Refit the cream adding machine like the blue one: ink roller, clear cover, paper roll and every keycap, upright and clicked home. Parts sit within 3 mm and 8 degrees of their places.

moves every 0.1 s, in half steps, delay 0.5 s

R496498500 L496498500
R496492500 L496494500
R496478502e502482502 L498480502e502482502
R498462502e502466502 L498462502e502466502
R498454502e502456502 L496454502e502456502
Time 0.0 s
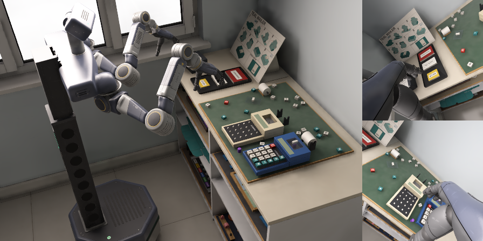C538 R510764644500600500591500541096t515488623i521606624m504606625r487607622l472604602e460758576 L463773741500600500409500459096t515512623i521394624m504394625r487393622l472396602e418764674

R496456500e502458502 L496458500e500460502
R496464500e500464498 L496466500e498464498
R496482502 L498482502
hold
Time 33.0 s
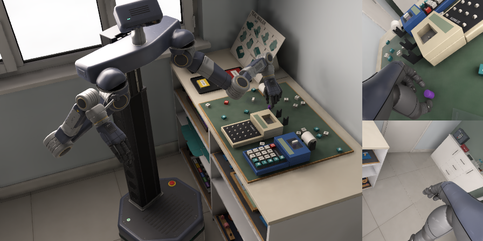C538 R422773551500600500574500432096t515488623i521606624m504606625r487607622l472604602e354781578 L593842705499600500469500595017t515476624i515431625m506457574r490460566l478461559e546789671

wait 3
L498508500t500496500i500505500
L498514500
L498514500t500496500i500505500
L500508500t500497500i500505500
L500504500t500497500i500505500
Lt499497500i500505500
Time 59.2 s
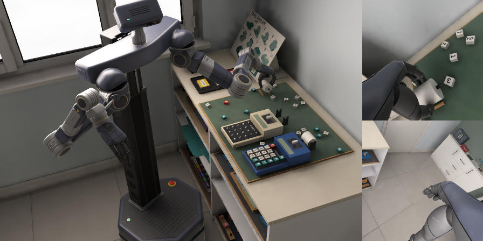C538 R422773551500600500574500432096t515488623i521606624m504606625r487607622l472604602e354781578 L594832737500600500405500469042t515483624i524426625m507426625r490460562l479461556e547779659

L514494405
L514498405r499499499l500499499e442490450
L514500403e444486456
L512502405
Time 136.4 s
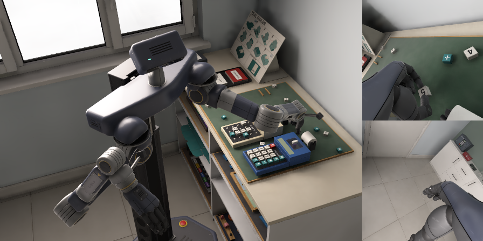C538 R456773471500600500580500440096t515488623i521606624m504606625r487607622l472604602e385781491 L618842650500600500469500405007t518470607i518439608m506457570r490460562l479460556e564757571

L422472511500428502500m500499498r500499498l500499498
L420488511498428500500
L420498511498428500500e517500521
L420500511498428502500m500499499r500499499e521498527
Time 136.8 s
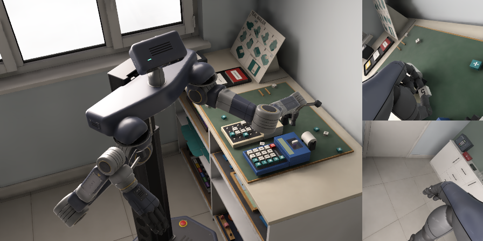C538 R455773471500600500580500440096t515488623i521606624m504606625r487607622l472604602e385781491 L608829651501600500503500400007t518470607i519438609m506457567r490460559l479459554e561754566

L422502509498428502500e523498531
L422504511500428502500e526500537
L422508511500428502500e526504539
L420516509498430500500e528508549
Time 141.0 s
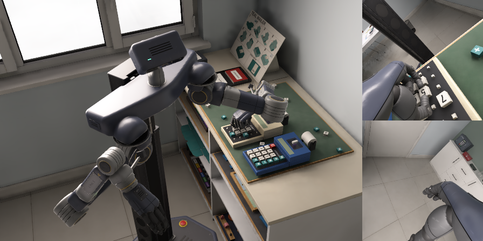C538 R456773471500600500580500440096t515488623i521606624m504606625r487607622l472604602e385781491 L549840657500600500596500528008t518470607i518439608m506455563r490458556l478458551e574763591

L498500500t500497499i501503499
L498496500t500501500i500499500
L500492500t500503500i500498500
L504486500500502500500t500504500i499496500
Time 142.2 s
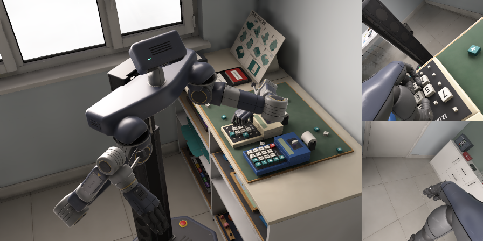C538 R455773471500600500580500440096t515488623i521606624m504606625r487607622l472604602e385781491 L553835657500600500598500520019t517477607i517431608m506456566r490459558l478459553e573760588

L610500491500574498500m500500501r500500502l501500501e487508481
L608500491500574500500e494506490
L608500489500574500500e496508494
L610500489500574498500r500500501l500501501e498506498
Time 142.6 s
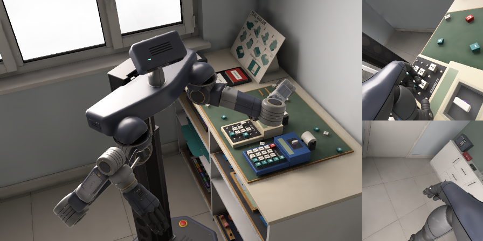C538 R456773471500600500580500440096t515488623i521606624m504606625r487607622l472604602e385781490 L574828655500600500596500472020t517477606i517429607m506456573r490460563l478460557e569757579

L610502491500574498500e502500504
L608512491500574498500e507504512
L608526491500574498500e511512522
L608542491500574498500e515520533
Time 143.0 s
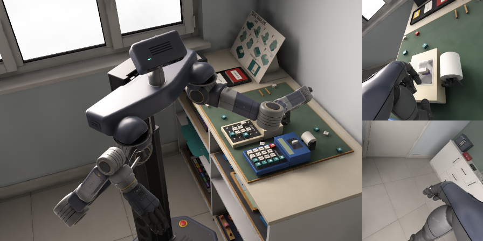C538 R456773471500600500580500440096t515488623i521606624m504606625r487607622l472604602e385781491 L598828653499600500566500425020t517477606i517429607m506456574r490459565l479460559e566758575

L604556493498570498500e520526547
L590558494498560496500e520528551
L570550497500548496500e514526547
L542534498500530498500
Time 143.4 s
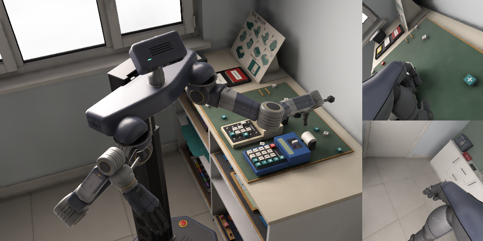C538 R455773471500600500580500440096t515488623i521606624m504606625r487607622l472604602e385781491 L622830650499600500516500401020t517477606i517429607m506456574r490460566l478461560e567759576

L518518501498514498500
L504506502
R498500500 L498502502500500498500
L498500502
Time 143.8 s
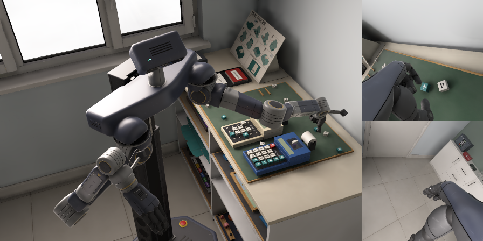C538 R456773471500600500580500440096t515488623i521606624m504606625r487607622l472604602e385781491 L645840648499600500465499406020t517477606i517429607m506456574r490460566l478461560e571764585

hold
L498500502t500496500i500504500
L498508502t500495500i500505500
L498516500
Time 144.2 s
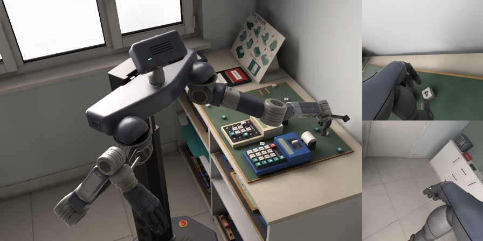C538 R456773471500600500580500440096t515488623i521606624m504606625r487607622l472604602e385781491 L651845647500600500451500413020t517477606i517429607m506456574r490460566l478461560e572766591

L498516500i501505500
L500510502i501505500
Lt501498500i501505500
Lt500497500i500505500
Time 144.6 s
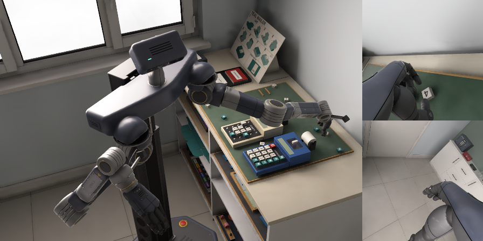C538 R456773471500600500580500440096t515488623i521606624m504606625r487607622l472604602e385781491 L651845647500600500451500413019t517477606i517430607m506456574r490460566l478461560e572767590

Lt500496500i500505500
Lt500500499i500501499
Lt501497498i501503498m500500498r500500498l501499498
Lm500500497r500500497
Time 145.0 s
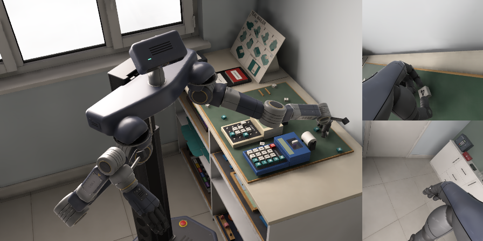C538 R456773471500600500580500440096t515488623i521606624m504606625r487607622l472604602e385781491 L651849647500600500451500413011t517472606i518437608m506456574r490460566l478461560e572769592

L498494500t501496499i501505499m500500497l501500497
L496486500500498500500t500496499i501506498m500500497r500500497l500500497
L486472503500492500500t500495498i501507497m500500497r500500497
L470460505500482500500t500494497i501508496m500500497r500500497l500500498
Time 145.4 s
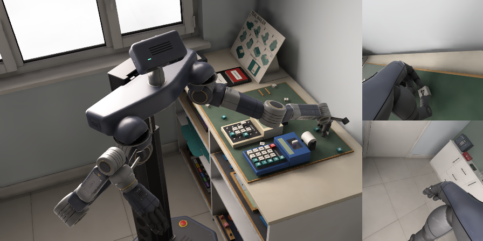C538 R456773471500600500580500440096t515488623i521606624m504606625r487607622l472604602e385781491 L651848647500600500451500413008t517471607i518439608m506456574r490460566l478461560e572769592

L446454510500466500500t500493497i501509496m500500497r500499497l500499498e490470460
L423454513500450500500e486472455
L407454516500440500500t500491495i502510495m500500497r500499498l500499498e484480457
L399456518500434500500e484482463
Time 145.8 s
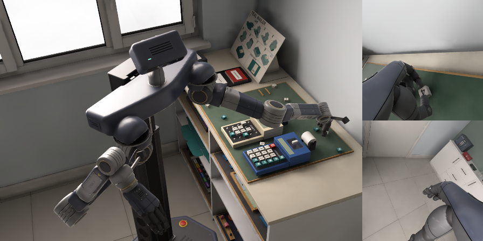C538 R456773471500600500580500440096t515488623i521606624m504606625r487607622l472604602e385781491 L651847647500600500453500412008t518470607i518439608m506456570r490460562l479461556e572769591

L395456519500430502500m500500497r500499498l500499498e487484473
L395458519498430502500e491480480
L395468519498430502500e498484492
L393480521500430502500m500499499r499499498l500499499e500492498
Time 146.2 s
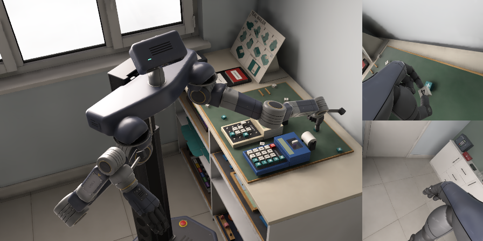C538 R456773471500600500580500440096t515488623i521606624m504606625r487607622l472604602e385781491 L638837650501600500480500402008t518470608i518439608m507456567r490459559l478460554e570763583

L395490521500430502500e502498504
L395498519500430502500e509500514
L395500521500430502500e511496518
L395502521498430502500e515496525
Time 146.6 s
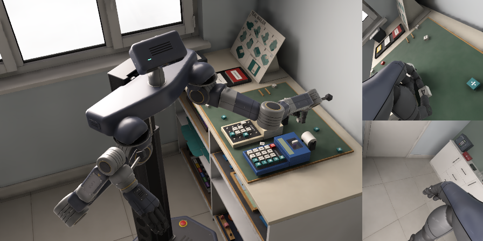C538 R456773471500600500580500440096t515488623i521606624m504606625r487607622l472604602e385781491 L615828653501600499531499405007t518470607i518439609m507456564r490458557l478459552e567758576

L395502521498430500500e517498531
L395502519500432500500e517498533
L397508518500432502500e520500541
L397516518498432502500e522506553
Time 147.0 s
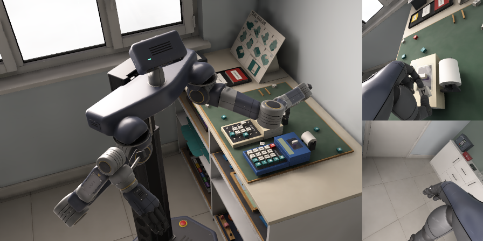C538 R456773471500600500580500440096t515488623i521606624m504606625r487607622l472604602e385781491 L593826657500600500574500433008t518470607i518439609m507455563r489457556l478458551e567757576

L405528518498436500500e523510563
L415536516500446500500e519514561
L438534511500460502500e512518550
L462528508500476502500e505520534
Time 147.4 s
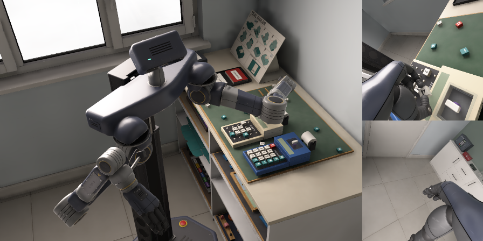C538 R456773471500600500580500440096t515488623i521606624m504606625r487607622l472604602e385781491 L570827661501600500598499479008t518470607i518439609m507455563r489457556l478458551e571756582

L482520503500488500500
L492510502
L498504502
hold
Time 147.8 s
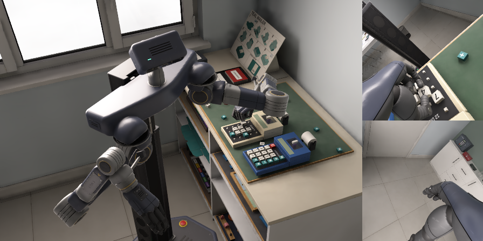C538 R456773471500600500580500440096t515488623i521606624m504606625r487607622l472604602e385781491 L550833664500600500597500524008t518470607i518439609m507455563r489457556l478458551e575758594

hold
hold
L498504500500504500500
L498510500500506500500
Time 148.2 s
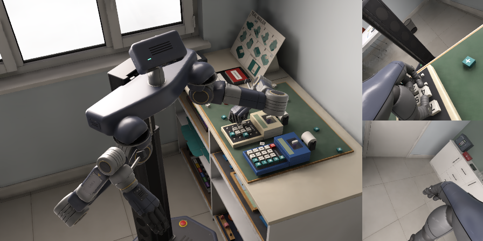C538 R456773471500600500580500440096t515488623i521606624m504606625r487607622l472604602e385781491 L547837665500600500595500532008t518470607i518439609m507455563r489457556l478458551e576761599

L498512500
L498510500
L500508500
L500506500
L498504500
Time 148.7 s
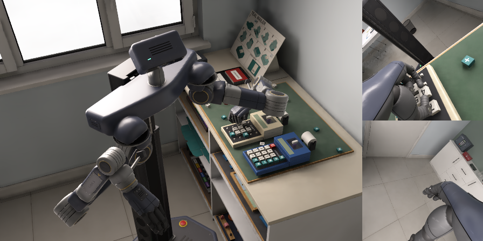C538 R456773471500600500580500440096t515488623i521606624m504606625r487607622l472604602e385781491 L547837665500600500595500531008t518470607i518439609m507455563r489457556l478458551e576761599

L498504500
hold
hold
L498502502
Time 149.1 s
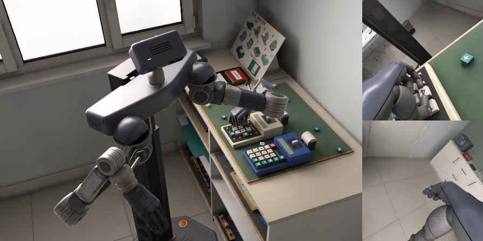C538 R456773471500600500580500440096t515488623i521606624m504606625r487607622l472604602e385781491 L547840664500600500596500529008t518470607i518439609m507455563r489457556l478458551e575763598

Lt500495498i501506497
L498500500t500499500i500501500
L498498500t500502500i500499500
L498492502t500503501i500497500
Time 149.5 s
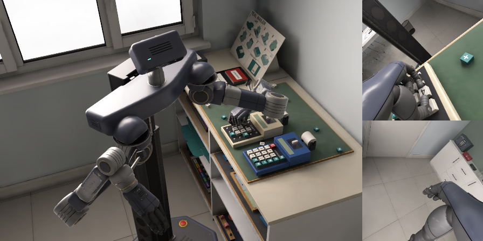C538 R456773471500600500580500440096t515488623i521606624m504606625r487607622l472604602e385781491 L547840664500600500596500529008t518470607i519439609m507455563r489457556l478458551e575763598

L502488502500502500500t500505500i500495499
L506484500500506500500t499507500i499491499m500501505r500501502l500500502
L516476499498516500500t499505499m500500506r500502506l501502505e499482484
L532462499498530500500i498495500m500500506r500501505l501503506e495478466
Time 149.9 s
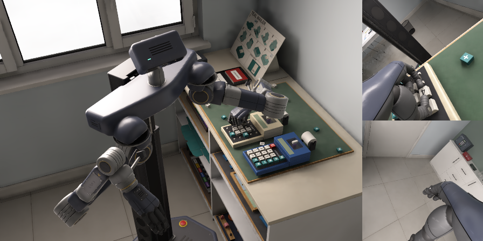C538 R456773471500600500580500440096t515488623i521606624m504606625r487607622l472604602e385781491 L547840664500600500596500529008t518470607i519439609m507455563r489457556l478458551e575763598

L550452498500546500500i499499500m500500506r500501503l501502503e488476448
L568448495502562500500m500501505r501502503l500500502e479476433
L578454495500572500500r501502503l500500502e475480433
L582472494500574500500m500500502e473486439
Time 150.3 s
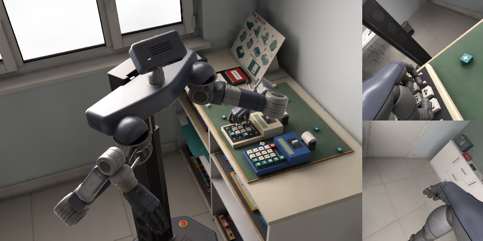C538 R456773471500600500580500440096t515488623i521606624m504606625r487607622l472604602e385781491 L548837664500600500597500526017t517476607i518432608m507456566r490458557l478458552e575763597

L584486494500574498500r500500502e474496449
L584496494500574498500r500499502l501501502e474504455
L582500494500574500500e478502465
L582500494500574500500e481496469
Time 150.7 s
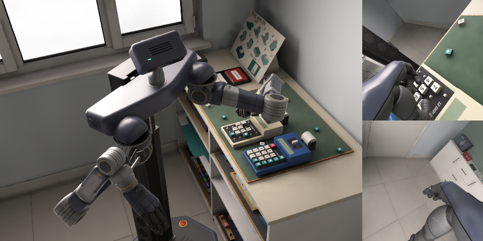C538 R456773471500600500580500440096t515488623i521606624m504606625r487607622l472604602e385781490 L561827663500600500599500487020t517478607i517429608m507456573r490460562l478460557e573757587

L582500494500576498500e483494475
L582500494500576498500e487490481
L582500494500574498500e491486486
L582500494500574498500e500478498
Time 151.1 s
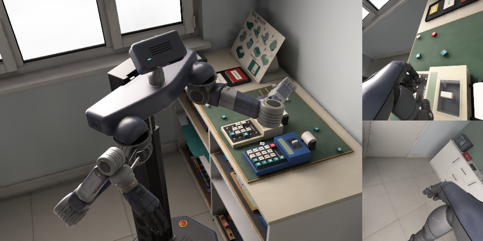C538 R456773471500600500580500440096t515488623i521606624m504606625r487607622l472604602e385781491 L579824662500600499577500436020t517478607i517429608m507456574r491460565l479461559e567756576

L582504496502574498500e506472508
L582514496500574498500e515466521
L582526494500574498500e526462541
L582540494500576498500e535458563
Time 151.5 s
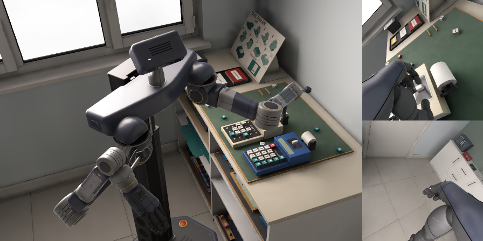C538 R456773471500600500580500440096t515488623i521606624m504606625r487607622l472604602e385781491 L597825660500600499530499405020t517478607i517429608m507456574r491460566l479461560e564754571

L580552497500574500500e540454586
L574554497500568500500
L570550497500562498500
L562546497500554496500e527488613
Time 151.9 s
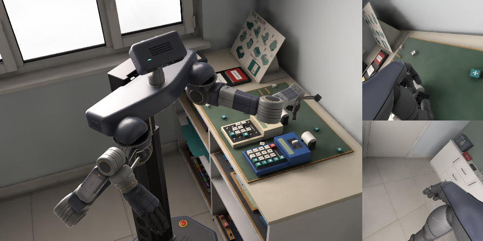C538 R456773471500600500580500440096t515488623i521606624m504606625r487607622l472604602e385781490 L616827659500600499474499403020t517478607i517429608m507456574r491460566l479461560e566749573

L550540498498544496500e517516579
L530526499498530498500e510526540
L514514499498516500500
L504504500
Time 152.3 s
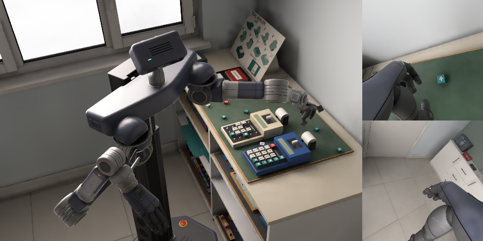C538 R456773471500600500580500440096t515488623i521606624m504606625r487607622l472604602e385781491 L631836657499600500432499426020t517478607i517429608m507456574r491460566l479461560e573740590

hold
hold
hold
L498508500t500495500i500505500
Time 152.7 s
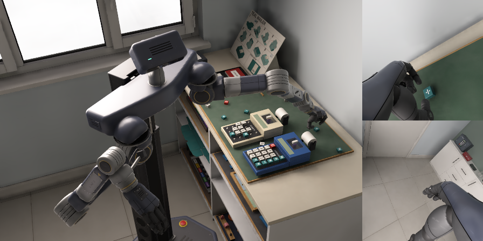C538 R456773471500600500580500440096t515488623i521606624m504606625r487607622l472604602e385781491 L642845657500600500411500454020t517478607i517429608m507456574r491460566l479461560e577741606

L498516498e502522494
L498516498i501505500e499522488
L498512500i501505500e500520490
L500504500t501498500i501505500e500512494
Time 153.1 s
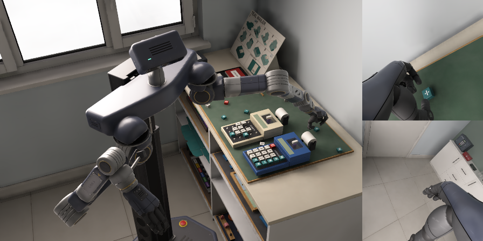C538 R456773471500600500580500440096t515488623i521606624m504606625r487607622l472604602e385781491 L642845657500600500411500454020t517478607i517429608m507456574r491460566l479461560e578742607

Li500505500e500506496
Lt500497500i500505500
Lt500496500i501505500e500508492
Lt500499499i501502499l500500499e497512484
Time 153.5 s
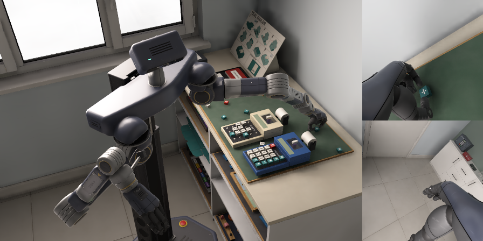C538 R456773471500600500580500440096t515488623i521606624m504606625r487607622l472604602e385781490 L642848656500600500411500454013t517473607i517434608m507456574r491460566l479461560e578745606

Lt500497498i501504497m500500498r499500498l500499498
L498496500m500500497r500500497e497506488
L494486500t500495498i500506497m500500497l500500497e495502478
L484472499500494500500t500495498i501507497m500500497r500500497l500500498e493492466
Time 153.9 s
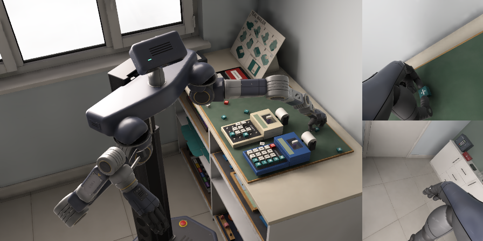C538 R456773471500600500580500440096t515488623i521606624m504606625r487607622l472604602e385781490 L643849656500600499411500454008t518471607i518439609m507456574r491460566l479461560e578747605

L470458497500486500500t500494497i501508496m500500497l500500498e488482450
L446450494500474500500i502509496m500500497r500499497l500499498e479488425
L424450493500462500500e470486413
L405450490500454500500t500492496i502510495m500500497r500499498l501499498
